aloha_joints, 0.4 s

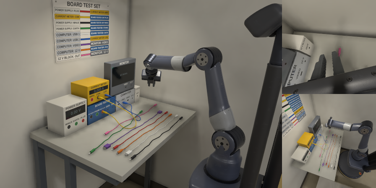R joints 13 30 68 -37 60 65, 594 -240 160, 28 -60 -75, -91 -42 -1, 17. Torso joints 275. Base. Camera -85 1008 569, 49 -81 -32, -85 -53 6
[0.223, 0.516, 1.184, -0.646, 1.047, 1.136, 0.16, 0.275, 0.000, 0.000, 0.000]

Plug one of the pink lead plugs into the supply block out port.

[0.257, 0.691, 1.134, -0.749, 1.126, 1.452, 0.16, 0.275, 0.000, 0.000, 0.000]
